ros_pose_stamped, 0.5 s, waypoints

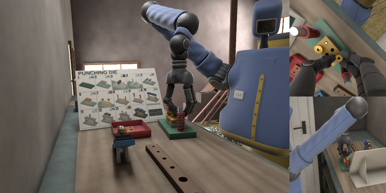R 555 -4 91, 0 0 -100, -46 89 0, 10, tips 0 -17 176, 15 16 177, -15 16 178. Camera 1019 638 281, -43 -89 -15, -90 44 -3
pose: {position: {x: 0.5553, y: -0.0039, z: 0.0912}, orientation: {x: -0.237, y: 0.971, z: 0.002, w: 0.001}}
gripper: {position: 0.0099}
thumb: {thumb_x: 0.0000, thumb_y: -0.0166, thumb_z: 0.1759}
index: {index_x: 0.0152, index_y: 0.0161, index_z: 0.1769}
middle: {middle_x: -0.0152, middle_y: 0.0156, middle_z: 0.1775}

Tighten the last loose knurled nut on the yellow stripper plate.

pose: {position: {x: 0.5555, y: -0.0030, z: 0.0937}, orientation: {x: -0.341, y: 0.940, z: 0.003, w: 0.000}}
gripper: {position: 0.0242}
thumb: {thumb_x: 0.0000, thumb_y: -0.0248, thumb_z: 0.1759}
index: {index_x: 0.0152, index_y: 0.0241, index_z: 0.1777}
middle: {middle_x: -0.0152, middle_y: 0.0227, middle_z: 0.1772}
